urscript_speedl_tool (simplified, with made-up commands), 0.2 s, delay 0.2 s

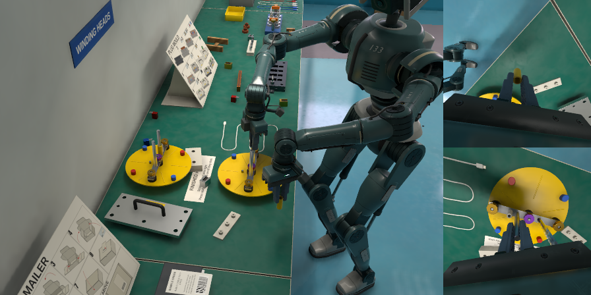R 112 991 1326, 0 100 0, 34 0 -94, 11. L 177 988 1057, 0 100 -1, -92 0 -39, 16. Base. Camera 1135, 0 60 80, 100 0 0

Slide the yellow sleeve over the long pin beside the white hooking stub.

right: speedl(in_tool([0.000, 0.000, 0.000, 0.00, 0.00, 2.06]), a=5)
right: rq_move(255)
left: speedl(in_tool([0.000, 0.000, 0.000, 0.00, 0.00, 0.00]), a=5)
left: rq_move(225)
set_base([0.000, 0.000, 0.00])
